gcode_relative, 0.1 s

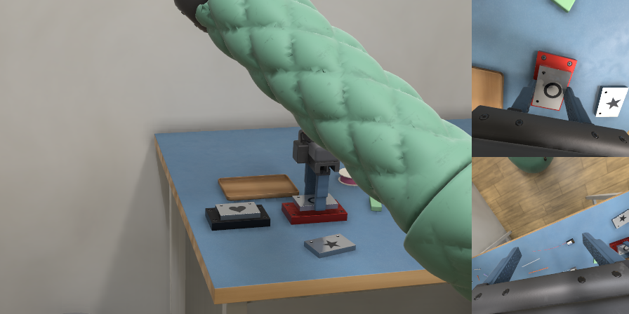R 638 58 257, 0 0 -100, 0 100 0, 110. L 850 369 37, 0 0 -100, -98 -19 0, 50. Camera -511 579 629, 94 -4 -35, -3 -100 3

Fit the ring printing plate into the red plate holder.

T1 G91 G1 X0.3 Y0.3 Z-0.2
T2 G91 G1 X0.1 Y0.1 Z-1.5 A0.0 B0.0 C0.0 S39.6
